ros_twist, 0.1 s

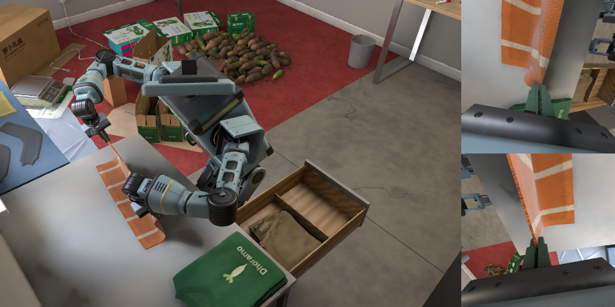R 408 -268 333, -30 1 -95, 95 -1 -31, 3. L 407 261 343, -31 0 -95, -95 2 31, 3. Base. Camera 741 1213 1558, -42 -61 -68, -83 55 2

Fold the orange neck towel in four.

right_twist: {linear: {x: -0.058, y: 0.003, z: 0.056}, angular: {x: 0.02, y: -0.14, z: -0.01}}
right_gripper: {position: 0.001}
left_twist: {linear: {x: -0.054, y: -0.002, z: 0.064}, angular: {x: 0.04, y: -0.14, z: 0.00}}
left_gripper: {position: 0.000}
cmd_vel: {linear: {x: 0.000, y: 0.000}, angular: {z: 0.00}}
